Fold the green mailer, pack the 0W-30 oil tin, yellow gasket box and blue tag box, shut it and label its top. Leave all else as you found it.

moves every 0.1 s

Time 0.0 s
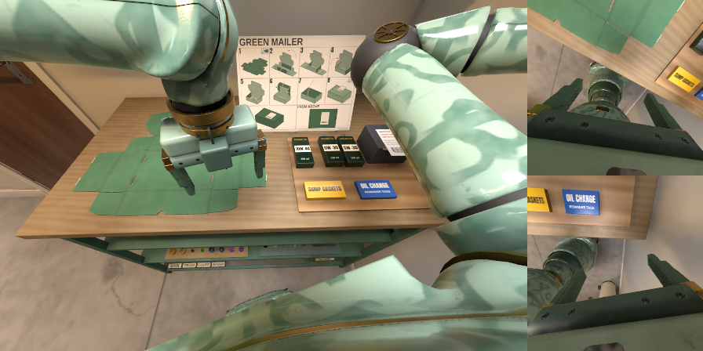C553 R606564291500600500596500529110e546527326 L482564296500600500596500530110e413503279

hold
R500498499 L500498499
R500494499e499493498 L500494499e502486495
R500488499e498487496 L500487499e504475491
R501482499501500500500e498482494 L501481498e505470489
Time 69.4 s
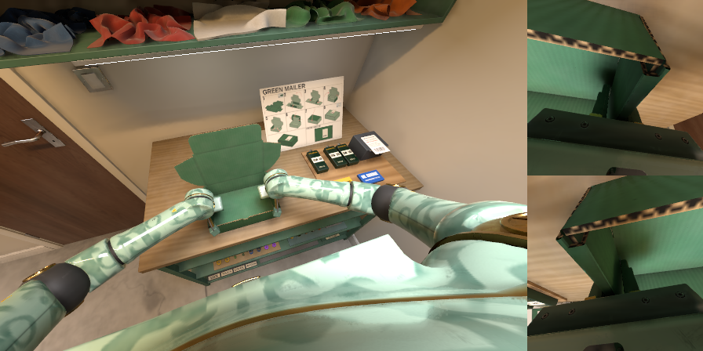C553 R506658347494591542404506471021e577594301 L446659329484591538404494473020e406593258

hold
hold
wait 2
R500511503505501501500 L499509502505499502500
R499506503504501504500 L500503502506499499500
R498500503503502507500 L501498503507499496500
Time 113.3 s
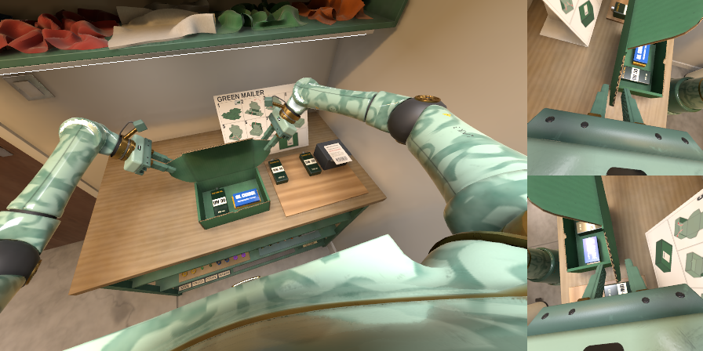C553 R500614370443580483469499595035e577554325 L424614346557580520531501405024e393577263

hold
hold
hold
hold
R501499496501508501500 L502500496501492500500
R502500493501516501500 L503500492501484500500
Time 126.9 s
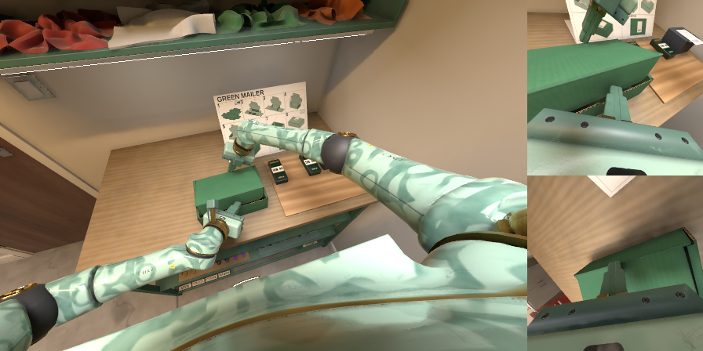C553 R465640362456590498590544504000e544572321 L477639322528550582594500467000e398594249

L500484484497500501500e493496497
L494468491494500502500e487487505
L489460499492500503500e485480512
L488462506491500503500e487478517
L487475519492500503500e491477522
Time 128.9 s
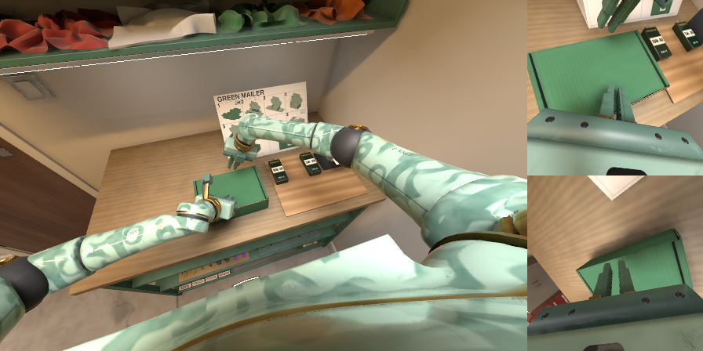C553 R467635361458591500591542507013e550569322 L469637329521572566596497472006e396585258

R524469498511490492500e526477511 L488478494487489497500
R528479497513490490500 L483484494487488497500
R533487497513490490500 L481487493487488497500
R536494496513489490500 L479489493486488496500
R537496496513489490500 L479489493486488496500
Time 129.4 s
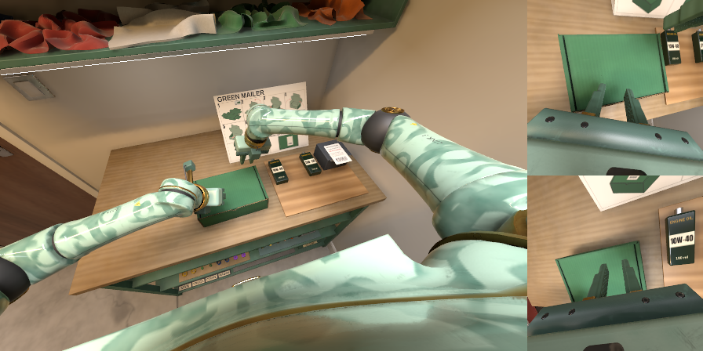C553 R483625360472595515592523531025e565560326 L461628326514585551599487494034e392579260

R537498495513489490500 L478490493487488497500
R537499495513490490500 L478491494487488497500
R537499495513490490500 L478491494487488497500
R536498495513490490500 L478491493487488497500
R537498495514489490500 L478490493486488497500
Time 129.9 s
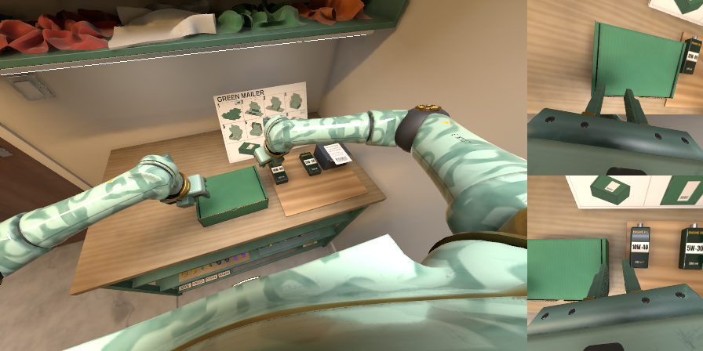C553 R504624357485592536585493552025e580557323 L448623322510595530596483522034e387572260

R537499495513489490500 L480491493487489497500
R536499496513490490500 L488494496492493498500
R535500495513490490500
R536499495513490490500
R537499495513490490500e527495486
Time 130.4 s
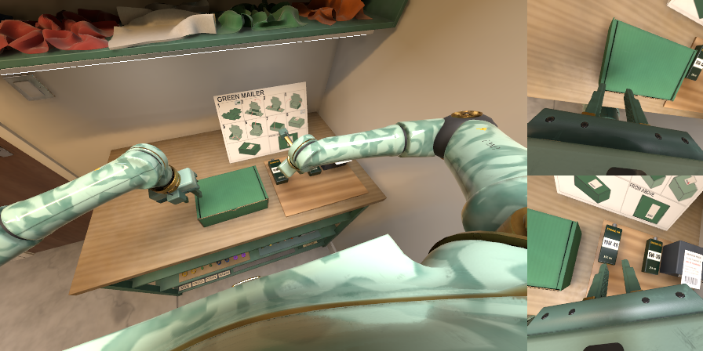C553 R523623355492582556570465562025e595557317 L444621320510597522593483532034e384568261

R536499495513490490500
R536499496514490490500
R537499496514490490500
R537499495513490490500
R536499496513490490500
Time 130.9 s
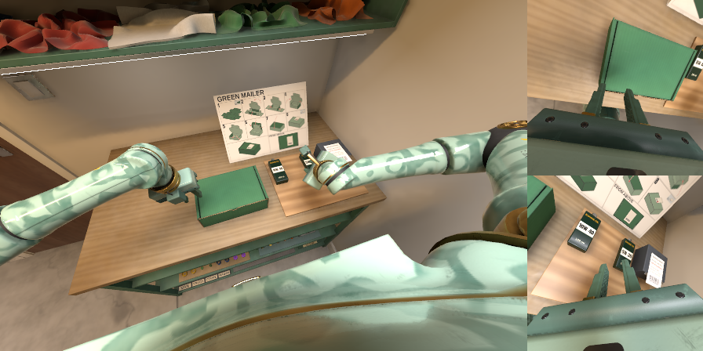C553 R542623353493568573549439562025e610554306 L444621320510597522593483532034e384568261

R536499497514490491500
R536500499514489491500
R537501502514489490500
R536502506514490490500
R534503509513490491500
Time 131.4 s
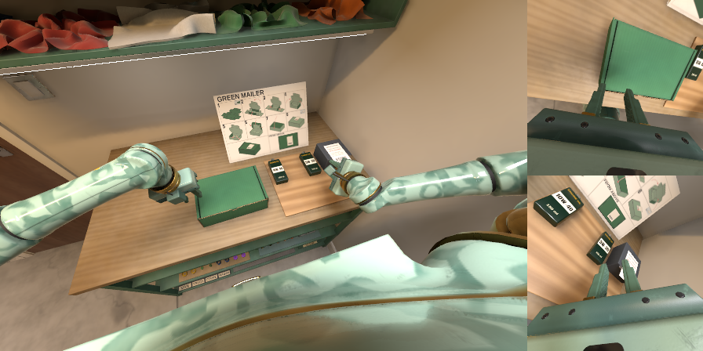C553 R561623354488549586526418550025e622551293 L444621320510597522593483532034e384568261

R534504512513489491500 L499500500
R534504513514489490500
R533505513514490490500
R532504513513490491500e501499498
R529504512512490492500
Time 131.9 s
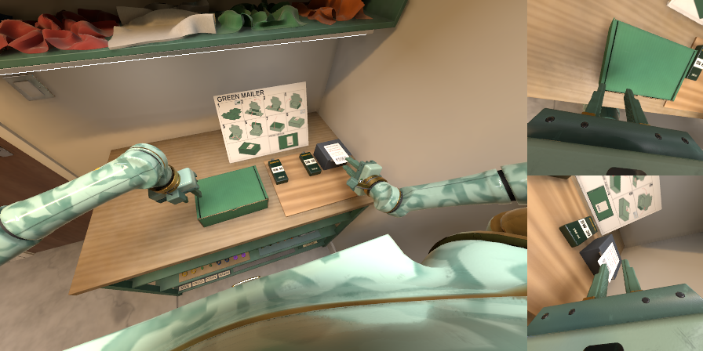C553 R579626361478530593502405531025e625549287 L444621320510597522593483532034e384568261

R525503511511491492500
R518503507508494494500
R510501503504497497500
R504500501
hold
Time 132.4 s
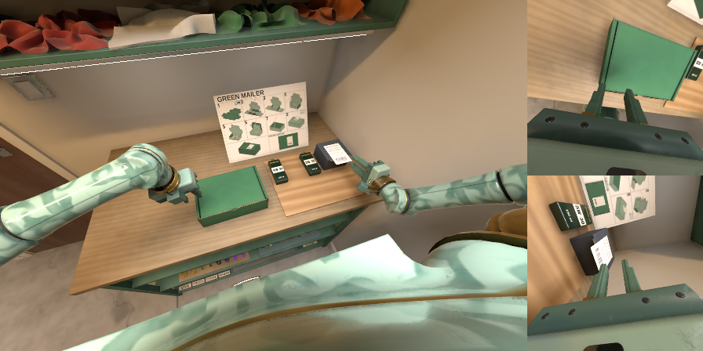C553 R586628364472523593493403522025e625550288 L444621321510597522593483532034e384568261

R500499500
hold
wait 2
R501512503504500501500
R502524506508500502500
R501531506509499502500
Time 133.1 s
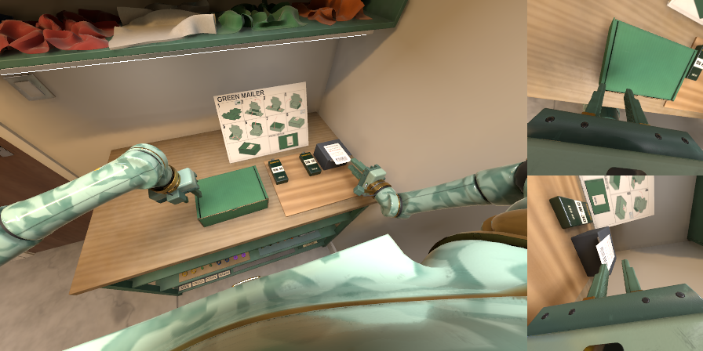C553 R587634365472516595495401515025e621556291 L444621320510597522593483532034e384568261

R500528507509499502500
R497518511506500502500
R495507516e485513512
R494502520501501501500e488506511
R494501520
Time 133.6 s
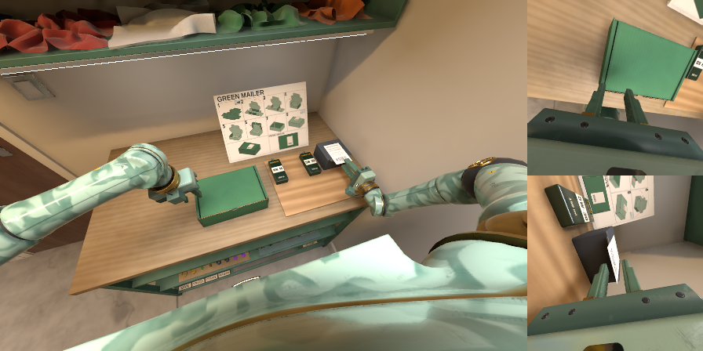C553 R585641373471507595498400507025e611568297 L444621320510597522593483532034e384568261

R497501513
hold
hold
R500499499500500500475
hold
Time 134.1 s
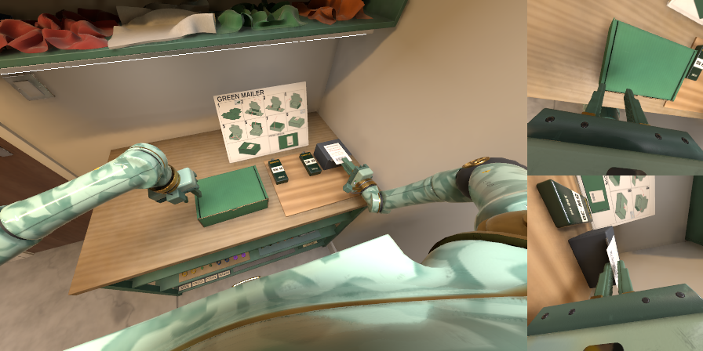C553 R584641375471508595498400507000e610569299 L444621320510597522593483532034e384568261

hold
hold
hold
hold
R501497495
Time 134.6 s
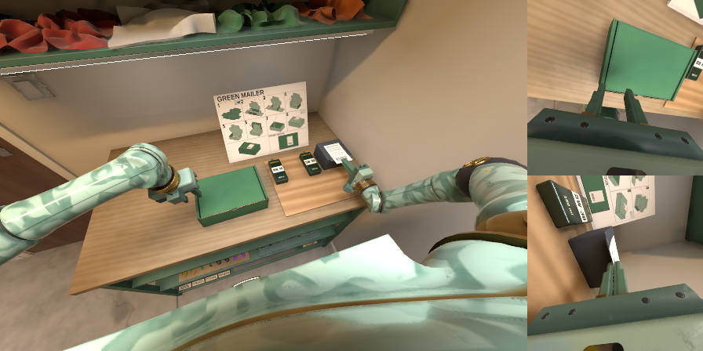C553 R584641375471507595498400507000e610569299 L444621320510597522593483532034e384568261

R502494490
R504493487
R502491487
R491482481
R478474476
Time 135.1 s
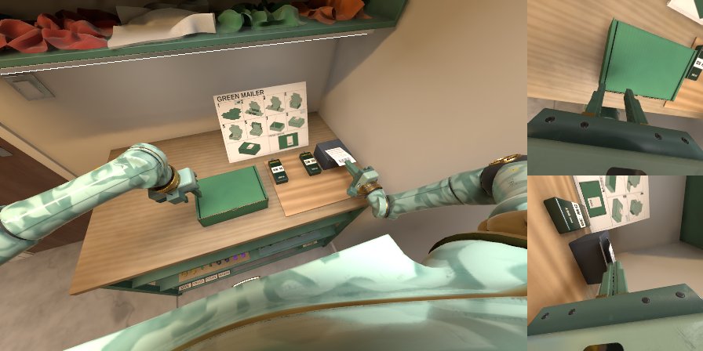C553 R582634367472508596498400507000e615564295 L444621320510597522593483532034e384568260

R465475475
R456482478e501496501
R452489482e494503507
R450492484500499499500e490508509
R451494484499499499500e488511509
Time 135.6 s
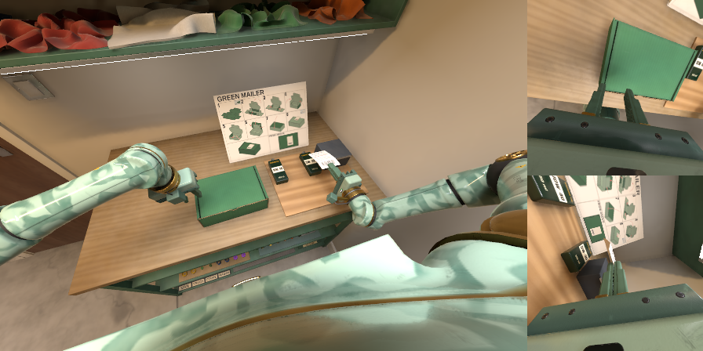C553 R559626357471509595497400508000e616562295 L444621320510597522593483532034e384568260

R450494484498499500500e485513510
R449494484498499500500e483515511
R450494484498499499500e480517512
R450494484498499499500e477519511
R450494484498499500500e474521511
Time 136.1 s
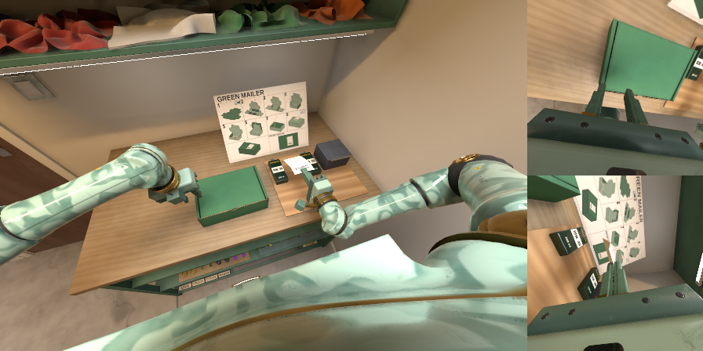C553 R532623348470513595495401512000e606570301 L444621320510597522593483532034e384568260

R451495484498500500500e471523510
R450497484498500499500e467525508
R450498486498499499500e464524507
R449501487498499500500e461524505
R449503488498499500500e458524503
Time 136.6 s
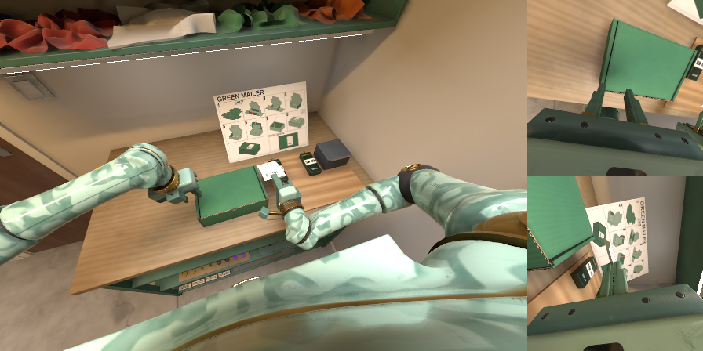C553 R505623341470516594495401516000e589583306 L444621320510597522593483532034e384568261

R449503488498499499500e457522500
R450504488498499499500e456519498
R450504488498499500500e455517497
R453504489498499500500e458514495
R459503490498499499500e463511495
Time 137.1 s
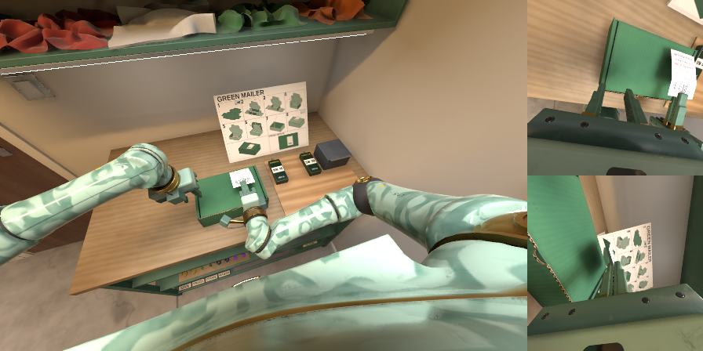C553 R479625336469520593493402519000e565593305 L444621320510597522593483532034e384568261

R473502493e474506496
R485501496499500500500e486502498
hold
R499499499
hold
hold
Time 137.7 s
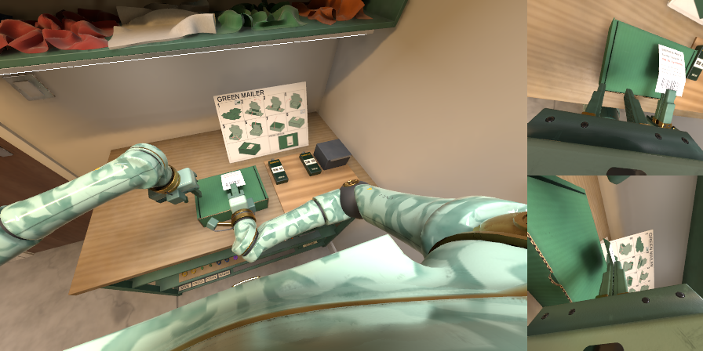C553 R473625334469521593493402520000e557595303 L444621320510597522593483532034e384568261

R501508499 L514504517500500502500
R501517498 L527508534499500505500
R502521498 L535510542499500506500
R502521498 L535509542500500506500
R501521497 L533510541500501506500
